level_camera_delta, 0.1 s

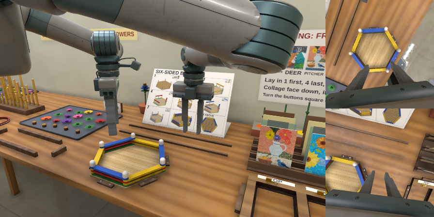R 99 318 695, 0 100 0, 92 0 -38, 36. L -164 281 651, 0 100 0, 13 0 -99, 80. Base. Camera 440, 0 32 95, 100 1 0

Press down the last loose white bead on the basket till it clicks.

R500500500 L497497506500500501500 B500500500
